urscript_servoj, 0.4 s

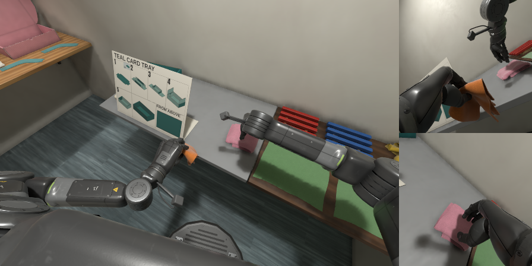R joints 62 26 -82 97 26 -77 82, 522 -57 884, 6 5 -100, 99 -11 5, 37, tips 15 21 124, 21 73 126, 4 73 125, -13 73 122, -28 76 110. L joints 17 58 -74 133 -56 -62 97, 362 152 918, 69 -15 -71, -69 14 -71, 4, tips 15 -35 125, 21 -54 127, 3 -54 127, -13 -48 122, -28 -49 110. Torso joints 348. Base. Head 14 52. Camera 68 20 1433, 59 15 -79, 24 -97 0
servoj([1.0893, 0.4512, -1.4257, 1.6910, 0.4464, -1.3478, 1.4279]) # right
rq_move(157) # right
set_thumb([0.015, 0.021, 0.124]) # right
set_index([0.021, 0.073, 0.126]) # right
set_middle([0.004, 0.073, 0.125]) # right
set_ring([-0.013, 0.073, 0.122]) # right
set_little([-0.028, 0.076, 0.110]) # right
servoj([0.2968, 1.0202, -1.2946, 2.3293, -0.9754, -1.0839, 1.6937]) # left
rq_move(245) # left
set_thumb([0.015, -0.035, 0.125]) # left
set_index([0.021, -0.054, 0.127]) # left
set_middle([0.003, -0.054, 0.127]) # left
set_ring([-0.013, -0.048, 0.122]) # left
set_little([-0.028, -0.049, 0.110]) # left
set_torso([0.348])
set_base([0.000, 0.000, 0.0000])
set_head([0.2454, 0.9089])

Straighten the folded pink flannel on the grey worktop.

servoj([1.0762, 0.3523, -1.3641, 1.5872, 0.4649, -1.5447, 1.5951]) # right
rq_move(148) # right
set_thumb([0.015, 0.019, 0.124]) # right
set_index([0.021, 0.074, 0.126]) # right
set_middle([0.004, 0.075, 0.125]) # right
set_ring([-0.013, 0.075, 0.122]) # right
servoj([0.2551, 1.0822, -1.2964, 2.3554, -1.0236, -1.1100, 1.7501]) # left
rq_move(255) # left
set_thumb([0.020, -0.074, 0.106]) # left
set_index([0.019, -0.031, 0.116]) # left
set_middle([0.005, -0.041, 0.120]) # left
set_ring([-0.013, -0.047, 0.121]) # left
